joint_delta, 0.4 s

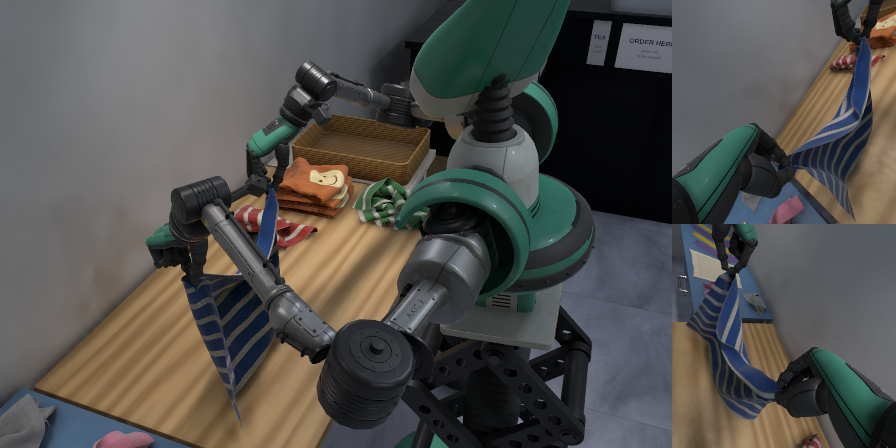R joints 79 32 -56 116 64 -89 35, 446 -1 323, 0 0 -100, 79 62 0, 0, tips 15 42 124, 22 56 126, 4 53 125, -12 48 122, -28 50 109. L joints 78 86 -55 119 95 -69 4, 445 302 321, -1 0 -100, -88 48 1, 0, tips 16 -41 123, 17 -56 124, 7 -45 63, -10 -43 56, -22 -42 51. Torso joints 280. Base. Camera -93 1025 978, 31 -78 -55, -94 -35 -3

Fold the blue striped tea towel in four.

R495517507512501496508500t500504498i499495499m501498499r500500500l500500500 Lt504471485i506530483m500500501r500500500l500500500 B500500500
